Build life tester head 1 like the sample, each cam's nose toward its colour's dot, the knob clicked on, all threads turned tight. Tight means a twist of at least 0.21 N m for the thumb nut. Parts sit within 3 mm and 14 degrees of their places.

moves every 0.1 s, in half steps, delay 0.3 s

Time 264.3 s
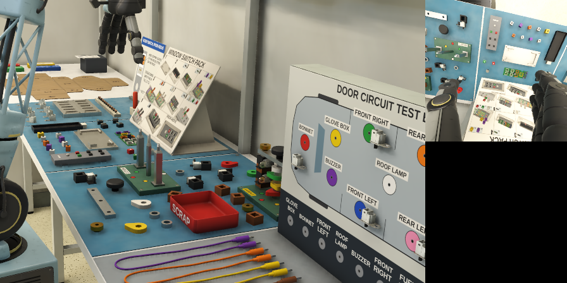C517 R437564690500600500446500584152t500408676i530590678m500590678r470590678e402508580

hold
B495500500
B484500500
B468500500
B454500500
B445500500
B442500500
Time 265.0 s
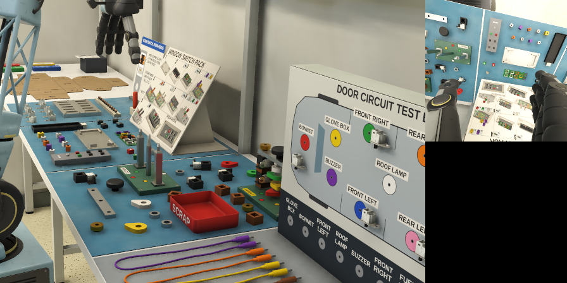C517 R432565686500600500446500584152t500408676i530590678m500590678r470590678e397508576

B443500500
B450500500
B462500500
B478500500
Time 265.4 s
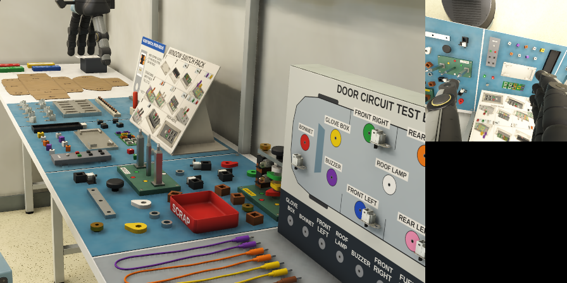C517 R412564673500600500446500584152t500408676i530590678m500590678r470590678e377508563

hold
hold
hold
hold
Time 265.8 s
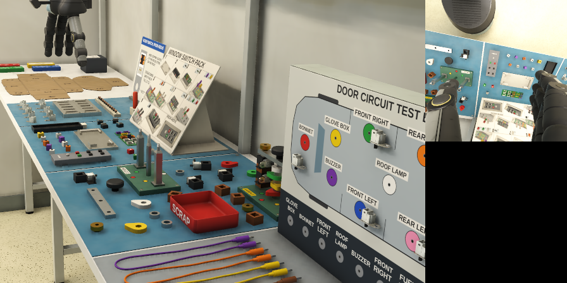C517 R403564668500600501446500584152t500408676i530590678m500590678r470590678e368508558

hold
hold
R500502500
Re500490498
Re500482498
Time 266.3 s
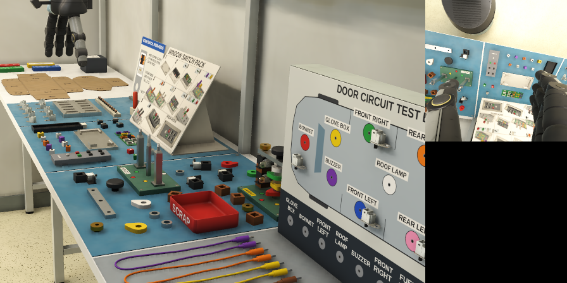C517 R403564668500600500446500584152t500408676i530590678m500590678r470590678e368508558

Re498476498
Re498476498
Re498474498
Re500470498
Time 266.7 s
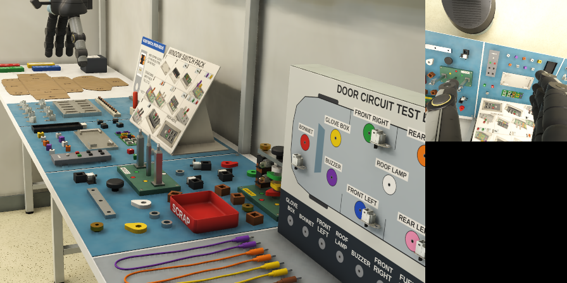C517 R403565668500600500446500584152t500408676i530590678m500590678r470590678e368505558

Re500466498
Re500464498
Re500462498
Re500458498
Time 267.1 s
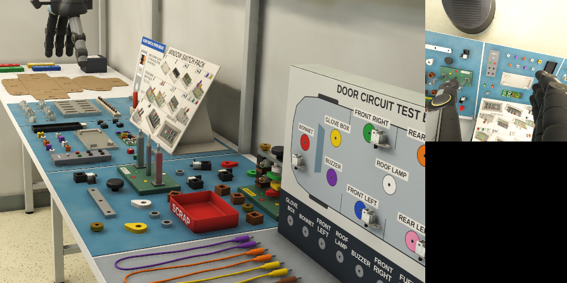C517 R403565668500600500446500584152t500408676i530590678m500590678r470590678e368499557

Re500456500
Re500456500
Re502458500
Re502458502
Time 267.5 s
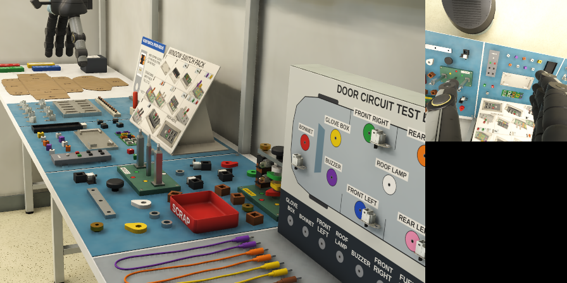C517 R403565668500600500446500584152t500408676i530590678m500590678r470590678e368490557

Re502458502
R500500498e504458502
Re504458504
Re504458504
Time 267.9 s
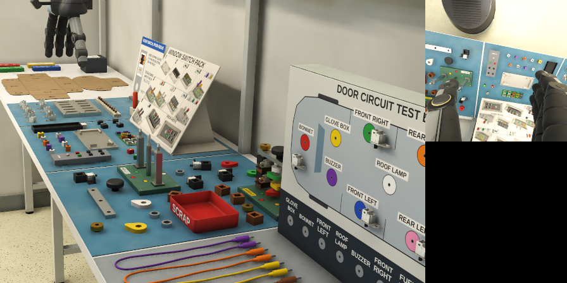C517 R403565668500600500446500584152t500408676i530590678m500590678r470590678e369482558

Re504458506
Re506458506
Re506458508
Re506458508
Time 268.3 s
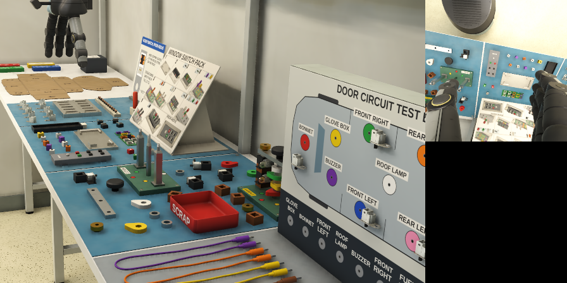C517 R403565668500600500446500584152t500408676i530590678m500590678r470590678e370473559

Re506460508
R500498500e506462508
Re506466508
R500498500e506472506
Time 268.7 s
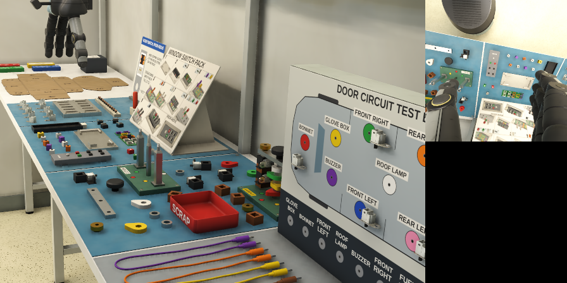C517 R403565668500600500446500584152t500408676i530590678m500590678r470590678e371464561

Re504478504
Re502482504
hold
Re502488502
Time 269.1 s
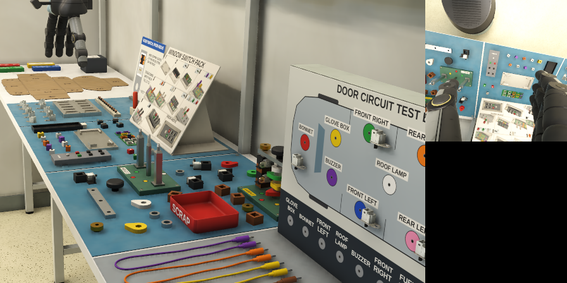C517 R403565668500600500446500584152t500408676i530590678m500590678r470590678e373458562

hold
hold
hold
hold
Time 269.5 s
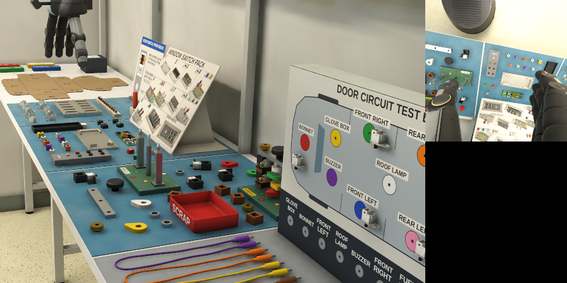C517 R403565668500600500446500584152t500408676i530590678m500590678r470590678e373456563

hold
Ri500505498r500505498
R500498500i500516492r500516492
Ri500523488r500522488
Ri500523486r500523486
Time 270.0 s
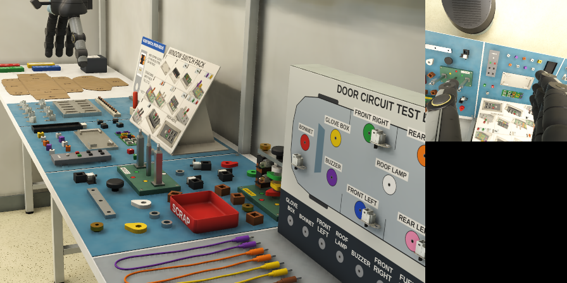C517 R403565668500600500446500584152t500408676i530591678m500590678r470591678e373456563

Ri500519487r500519487
Ri500513489r500513490
Ri500509493r500509493
hold
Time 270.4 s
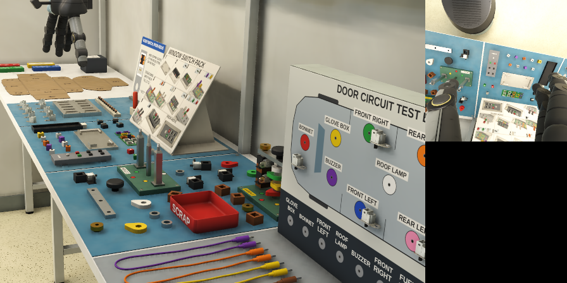C517 R403565668500600500446500584152t500407676i530616664m500590678r470616664e373456563

R502500498t500502500m500499500
R509504486500502500500t500505500m500495500
R522510467500506500500t500508500m500492500
R543518440500510500500t500510500m500490500
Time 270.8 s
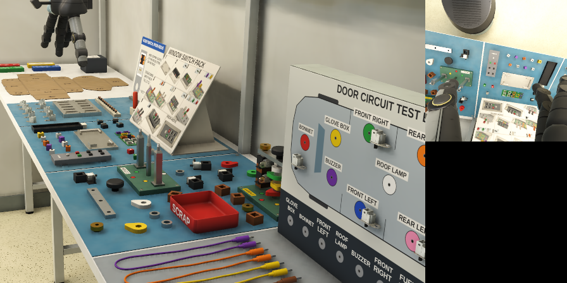C517 R403565668500600500446500584152t500408676i530625657m500590678r470625657e373456563

R562526417500512500500t500511500m500490500
R571530403500514500500t500509500m500490500
R571530399500516500500t500507499m500489499
R573532398500516500500t500506499m500490499
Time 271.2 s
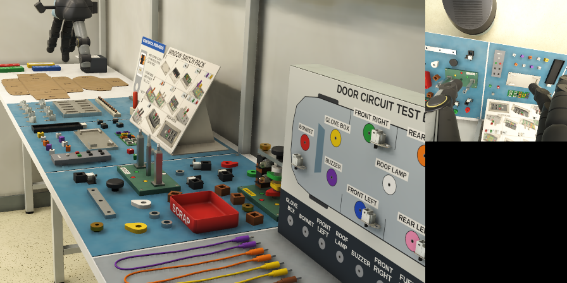C517 R411568657500600500451500587137t500418676i530624658m500579679r470625657e372454557

R573532398498516500500t500506499m500490499
R573532400498516500500t500507500m500490500
R573532398498516500500t500508500m500489500
R573532398498516498500t500508500m500488500
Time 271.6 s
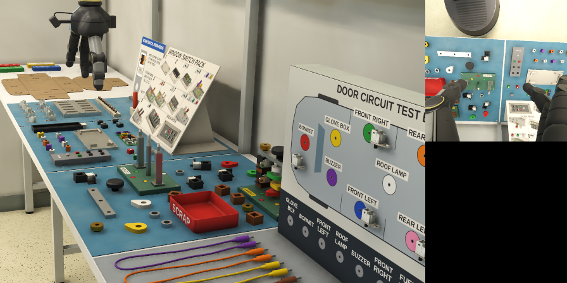C517 R427575636500600501461499592116t500426676i530624658m500566678r470625657e370453550

R571532399498516498500t500509500m500488500
R569530403500516498500t500509500m500488497
R568530407500516500500t500509500m500488492
R557524425498512500500t500509500m500488487
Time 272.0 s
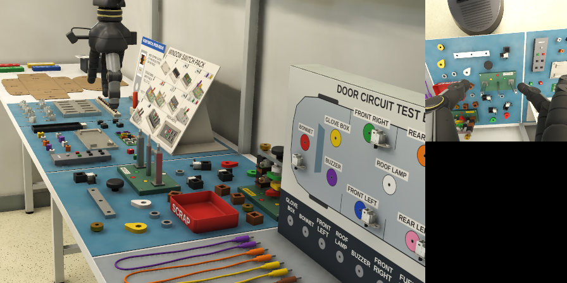C517 R442582615500600500472500596095t500435676i530624658m500553678r470625657e371452546

R540518446498508500500t500509500m500491488
R524510467498506498500t500509500
R515506477t500510496m500497494
R508504490t500511491
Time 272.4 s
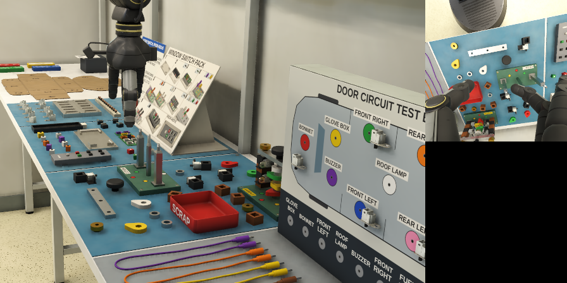C517 R454587599499600500481500598070t500444676i530624658m500537666r470625657e376453544

Rt500512486
Rt500510486m500501500
Rt500508496i500499500m500494498r500498501
Rt500497503i500501499m500501500r500500499
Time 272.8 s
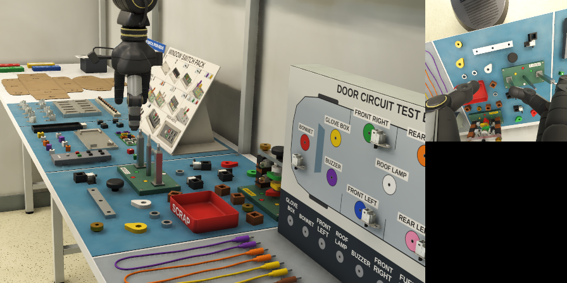C517 R456588596500600500482500598054t500457669i530624658m500534660r470625657e376453544

Rt500498500m500501500r500501499
Rt500501497i500503497m500499500r500501499
Rt500502493i500504497m500501500r500501500
R502500500500502500500t500501496
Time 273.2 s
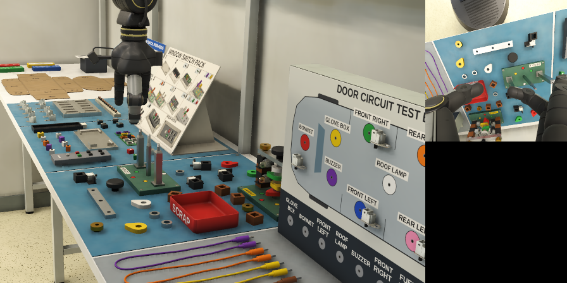C517 R456588596500600500482500598049t500461664i530622660m500533660r470624657e376453544

R510504502502516500500t500500498i500503497
R522510505504532500500i500501499
R541518510504558500500
R557526515506580500500
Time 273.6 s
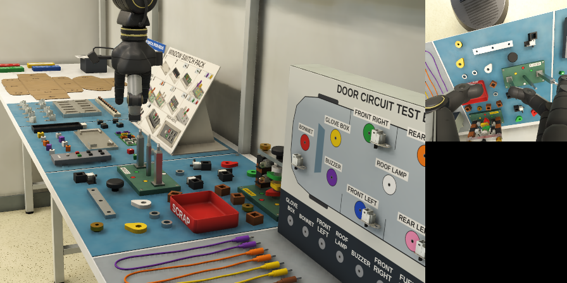C517 R457588596500600500486500599047t500463658i530624657m500534660r470625657e377453544

R565528519508590498500
R565528517508590496500
R563526517506590494500
R563528517506588494500
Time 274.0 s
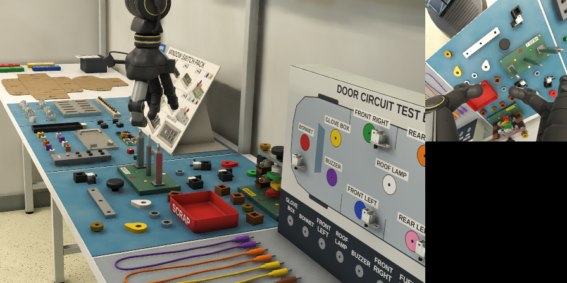C517 R467593599501600504537496593048t500463658i530625657m500534660r470625657e386456548

R561528517506586492500
R559526517504584492500
R557526517502582492500
R557524519502580490500
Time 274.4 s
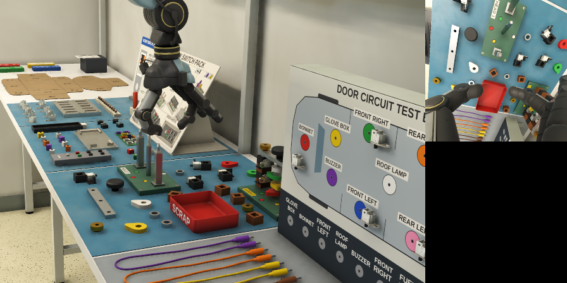C517 R481599602508600505585491551048t500463658i530625657m500534660r470625657e393460556

R557524517500580490500
R557524517498582490500
R559526519498582492500
R559530521496584492500
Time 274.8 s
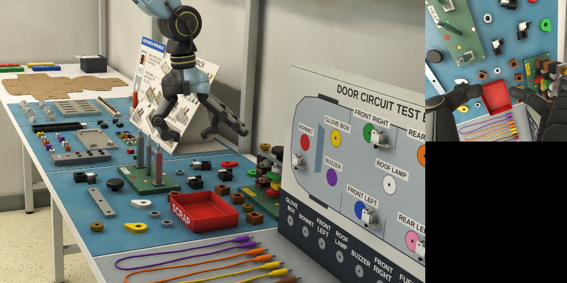C517 R493604606514599499599486495048t500463658i530625657m500534660r470625657e399466568

R563532519496588492500
R555552517494576492500
R539578512496552494500
R520588507498526496500
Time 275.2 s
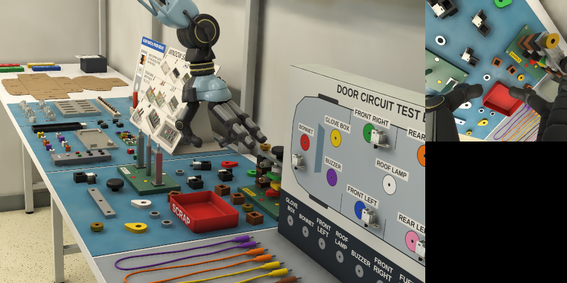C517 R505610610515598488577481439048t500463658i530625657m500534660r470625657e405477586

R508572502500510498500
R500548498500502498500
R498530498
R498518500
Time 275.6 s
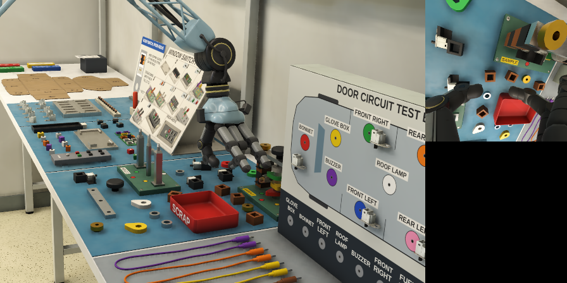C517 R511626611513598482558478422048t500463658i530625657m500534660r470625657e412490598

hold
hold
hold
hold
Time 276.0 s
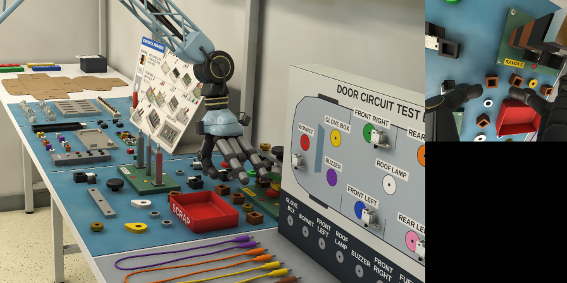C517 R511631611513597482558478422048t500463658i530625657m500534660r470625657e413492599

hold
R500512502t500503500m500497500
R502524504t500505500m500495500
R502534504
R500532502t500503500m500495500
R500524500t500504500m500495500
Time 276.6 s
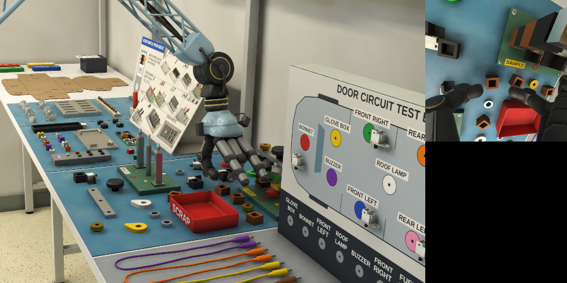C517 R511633612513597482558478422044t500465658i530625657m500532660r470625657e414493600

R500516500t500505500m500495500
Rt500505500m500495500
Rt500504500m500495500
Rt500503500m500495501
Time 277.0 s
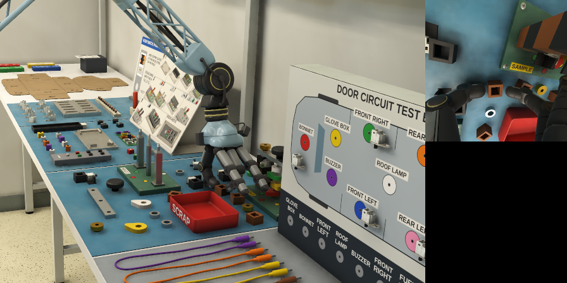C517 R511638612513597482558478422034t500469658i530625657m500526660r470625657e416496602

Rt500503500m500495501
Rt500501500m500500501
Rt500504498i500497503m500492496r500498501
Rt500509495i500493506m500484490r500495504
Rt500513493i500493506m500477486r500491507
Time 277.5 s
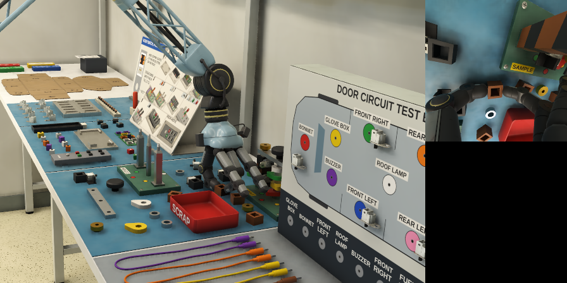C517 R511638612513597482558478422026t500473658i530625657m500522661r470625657e416496601

Rt500513493i500492506m500479488r500492506
Rt500515493i500492506m500479490r500494504
R500498500i500492506r500498502
R500490500i500492505
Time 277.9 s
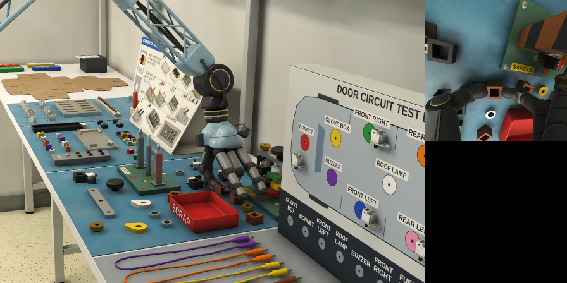C517 R511638612513597482558478422022t500473658i530618663m500519657r470612667e416496602

R500478500t500515492i500492505r500502499
R500460500i500492505
R500444500500498500500i500492505
R498418502i500492504
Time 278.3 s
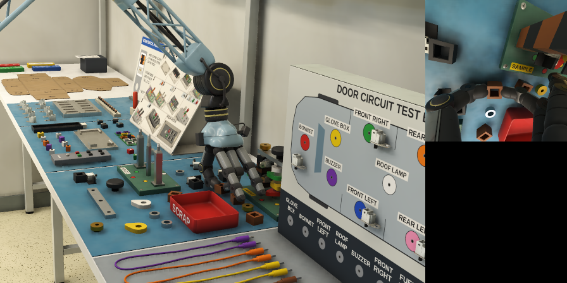C517 R511636612513597482558478422022t500474658i530608670m500519658r470609670e415495601

R490398506500494500500
R463408524502474502500
R432434541502452504500i500496501m500480490
R409460556502438506500
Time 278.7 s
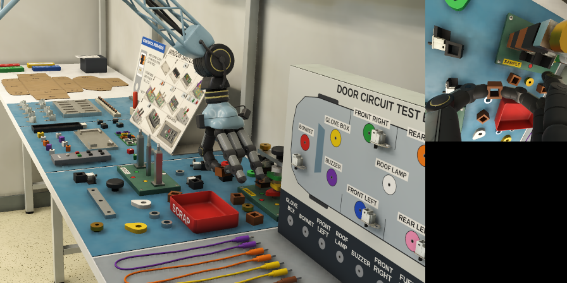C517 R510620613514597483560478423021t500474658i530599675m500519658r470607671e409487597

R399474563502432506500
R397482565502428506500
R399482563502428506500
R399484563502430508500
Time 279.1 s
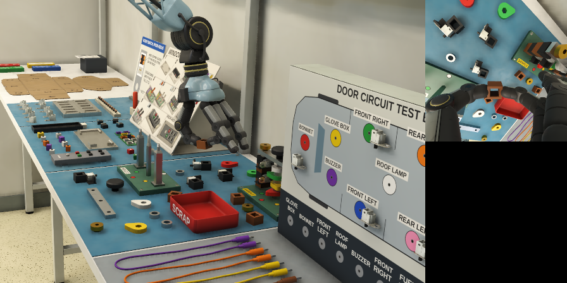C517 R493610623517598491586481453021t500474658i530595676m500519658r470607671e397474588

R399486563500430508500
R405488561500434508500
R414490554500440506500
R436492543500454506500
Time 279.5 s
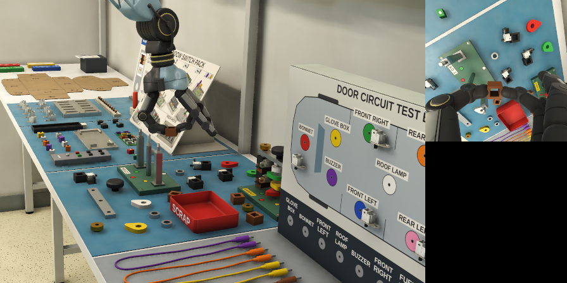C517 R472607637516599500599484503021t500474658i530594676m500519658r470607671e389467580

R453496530500468506500
R471498519500480504500
R482498511500488502500
hold
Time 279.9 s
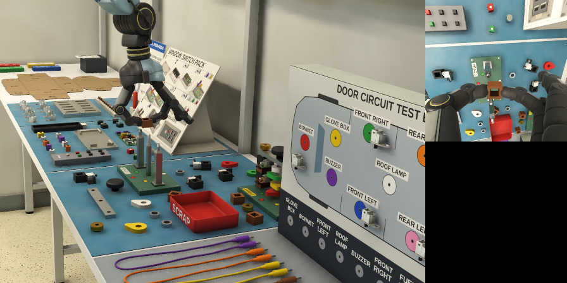C517 R457605646512599504592488537021t500474658i530594676m500519658r470607671e386465577

hold
hold
R500500500t500515491m500480491r500501499
hold
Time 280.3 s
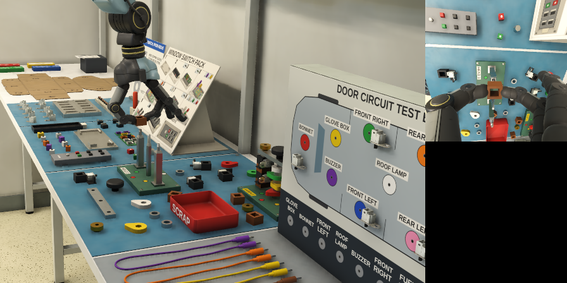C517 R455605648511599505590488542021t500474658i530594676m500519658r470607671e386464577

hold
hold
R500510502498500504500
R500522504496500506500
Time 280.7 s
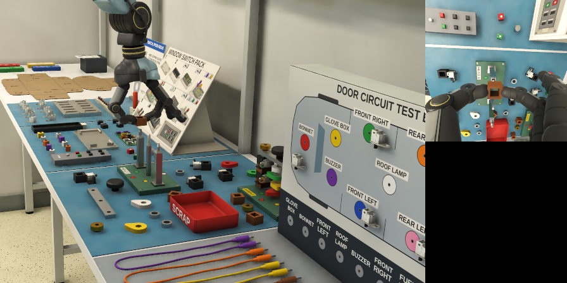C517 R455605648511599505590488542022t500474658i530594676m500519658r470604673e386464577

R500534504
R500536500
R500530498
R500526500
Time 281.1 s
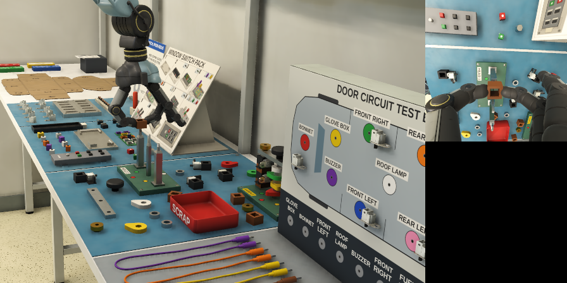C517 R455608648508600503590491542022t500474658i530594676m500519658r470603673e388466579

R500524500
R498528500
R500546500
R500564500
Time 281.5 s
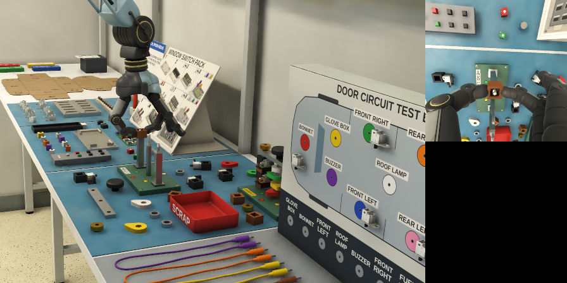C517 R455615648508600503590492542022t500474658i530594676m500519658r470603673e391469582

R500572500
R500568498
R500550500
R500530500
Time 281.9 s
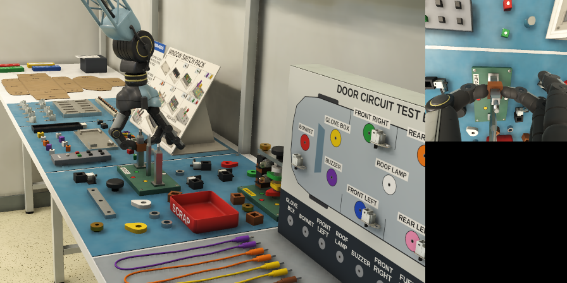C517 R455627648508600503590492542022t500474658i530594676m500519658r470603673e396473588

hold
R500502498
hold
hold
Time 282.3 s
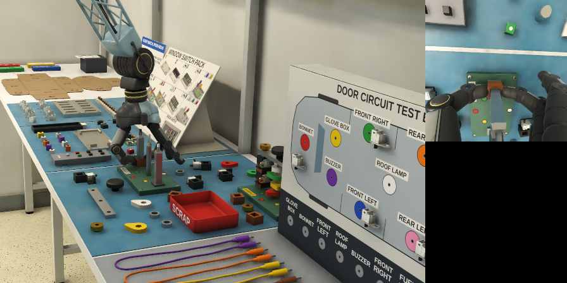C517 R455634648508600503590491542022t500474658i530594676m500519658r470603673e398477591

R500502500t500512494m500485494r500503498
Rt500504498m500494498r500501499
Rt500499500m500499500r500501500
Rm500499500
Rt500499500m500500499
Rt500499500m500501500
Rt500497500i500504498m500503500r500502499
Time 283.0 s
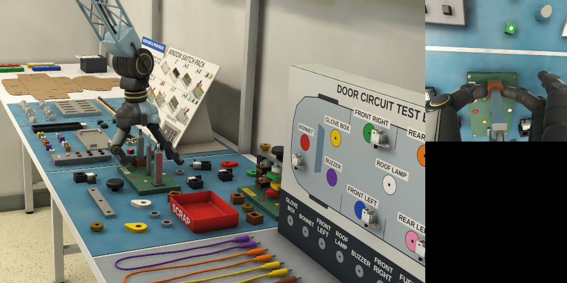C517 R455634648508600503590491542024t500473658i530594676m500520659r470602674e398477591

Rt500493500i500512494m500508501r500509494
Rt500489502i500520489m500514501r500513491
Rt500491501i500517490r500509494
Rt500496500i500514491m500507500r500512490
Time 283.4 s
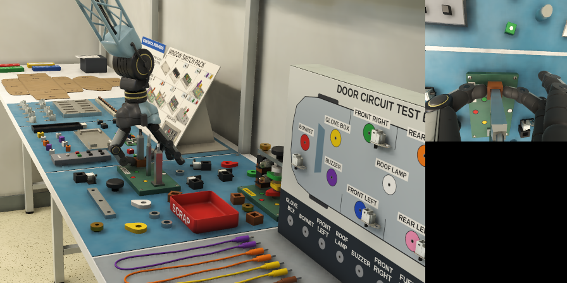C517 R455635648508600503590491542030t500470658i530598674m500523659r470607671e398477591

Ri500511492r500509492
Ri500509493r500508493
Ri500507495r500506495
R500498500
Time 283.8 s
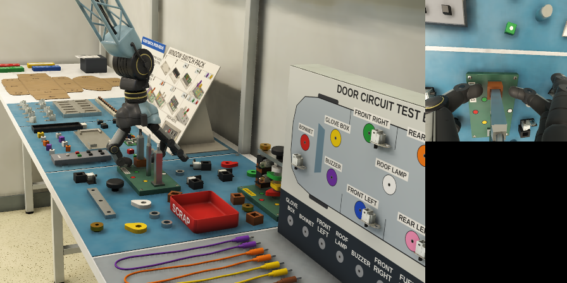C517 R455635648508600503590491542048t500463658i530616664m500534660r470617664e398477591

hold
R500496500i500501499
R500490500
R500478500
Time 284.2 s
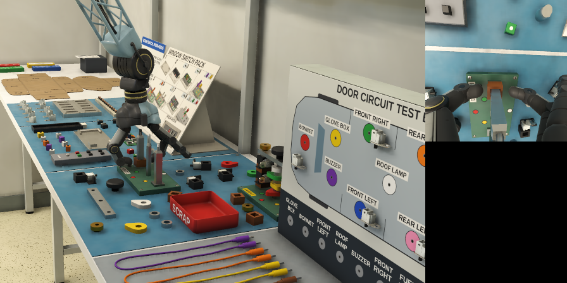C517 R455634648508600503590491542048t500463658i530624657m500534660r470625657e398477591

R500466500
R500452500
R500422500
R504398498500494500500
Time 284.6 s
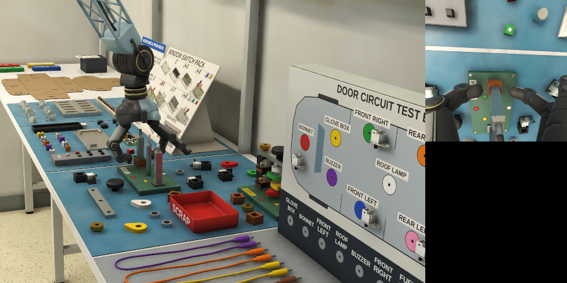C517 R455630648508600503590491542048t500463658i530625657m500534660r470625657e397475589

R522404495500466500500
R540430492502438500500
R552460492502424500500
R552480490502424498500
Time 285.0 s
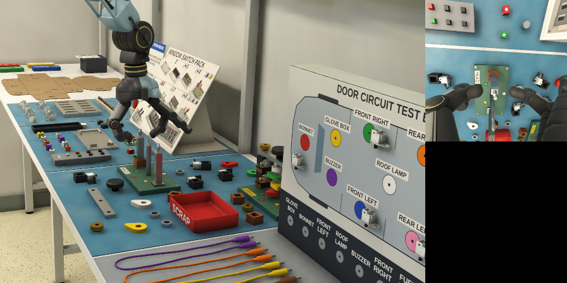C517 R456612648508600504586491550048t500463658i530625657m500534660r470625657e392468580

R548496490502424498500
R550506492504422500500
R552512490504422500500
R552518492506422500500
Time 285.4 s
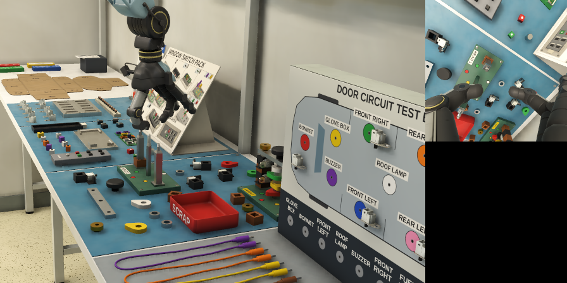C517 R466606646506599509547489588048t500463658i530625657m500534660r470625657e400468572

R550526492506422502500
R552530490504420502500
R556532489504420502500
R554530491504418502500
